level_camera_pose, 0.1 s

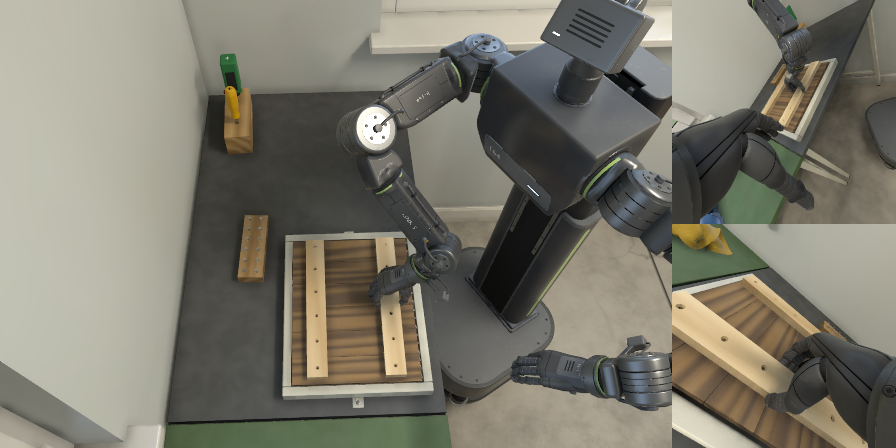R 118 1151 533, 0 100 -8, -100 0 -3, 39, tips 12 14 105, 18 65 106, 4 65 105, -11 65 102, -23 61 92. L 370 976 306, 0 100 0, 88 0 -47, 81, tips 13 10 103, 18 -89 104, 3 -90 105, -11 -90 102, -24 -88 86. Base. Camera 1993, 0 84 54, 100 0 0
R530788383500600492400500497039t500500500i500500500m500500500r500500500l500500500 L593744327500600500588500453081t500500500i500500500m500500500r500500500l500500500 B500500500

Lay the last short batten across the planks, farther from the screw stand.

R530789383500600492400500497024t502524494i499486497m500491497r500497500
